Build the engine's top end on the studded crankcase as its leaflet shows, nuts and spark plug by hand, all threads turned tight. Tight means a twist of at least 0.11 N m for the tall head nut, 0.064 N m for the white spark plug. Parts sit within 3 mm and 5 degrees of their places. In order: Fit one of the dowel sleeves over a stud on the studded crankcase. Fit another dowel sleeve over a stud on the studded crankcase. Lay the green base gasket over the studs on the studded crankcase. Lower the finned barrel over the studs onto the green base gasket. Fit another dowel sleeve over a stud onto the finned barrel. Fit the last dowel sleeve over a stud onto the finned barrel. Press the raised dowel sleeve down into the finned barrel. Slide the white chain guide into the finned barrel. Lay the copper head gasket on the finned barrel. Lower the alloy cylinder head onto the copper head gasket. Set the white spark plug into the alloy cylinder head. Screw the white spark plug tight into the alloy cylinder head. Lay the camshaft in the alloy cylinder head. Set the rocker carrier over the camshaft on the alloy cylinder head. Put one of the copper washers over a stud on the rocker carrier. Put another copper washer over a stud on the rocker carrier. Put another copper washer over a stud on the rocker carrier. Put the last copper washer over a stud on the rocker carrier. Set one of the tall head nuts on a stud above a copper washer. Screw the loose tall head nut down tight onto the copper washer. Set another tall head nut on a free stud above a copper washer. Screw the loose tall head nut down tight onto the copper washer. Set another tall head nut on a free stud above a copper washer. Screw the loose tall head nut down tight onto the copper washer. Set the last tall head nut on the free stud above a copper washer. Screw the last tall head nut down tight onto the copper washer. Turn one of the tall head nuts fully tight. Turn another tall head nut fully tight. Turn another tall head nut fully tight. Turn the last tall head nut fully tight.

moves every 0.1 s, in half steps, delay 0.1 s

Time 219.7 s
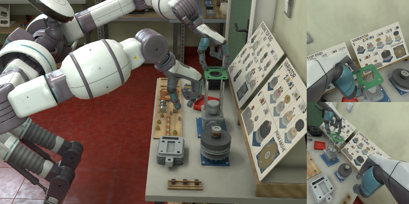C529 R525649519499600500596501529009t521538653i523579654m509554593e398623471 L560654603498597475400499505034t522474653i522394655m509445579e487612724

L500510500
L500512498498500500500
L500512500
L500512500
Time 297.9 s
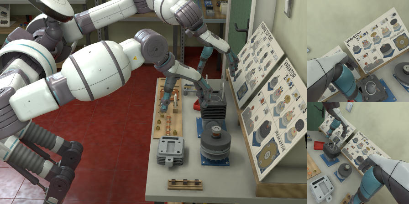C529 R525649519499600500596500529111t521492653i530624655m506624655e399626471 L562656594499600499400499505112t521508653i530376655m506376654e491609703

hold
hold
Li499500500m500503500
Lt500502499i497498499m500526496
Lt500504499i494496499m501551478
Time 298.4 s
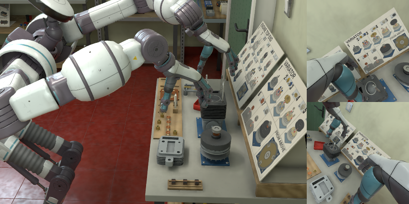C529 R525649519499600500596501529111t521492653i530624655m506624655e399626471 L562656594499600499400499505111t521508653i530376655m506379654e491609703

Lt500505499i493495498m502560452
Lt500504499m502541447
Lm502517464
hold
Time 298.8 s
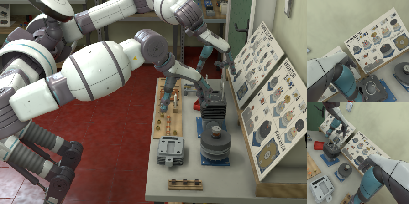C529 R525649519499600500596501529111t521492653i530624655m506624655e399626471 L562656594499600499400499505085t521513652i522371653m508444602e491609703

Lm500500495
Lm500500498
L498500502498496500500t500494501i499509502
L490498510494486499500t500490501i499512502
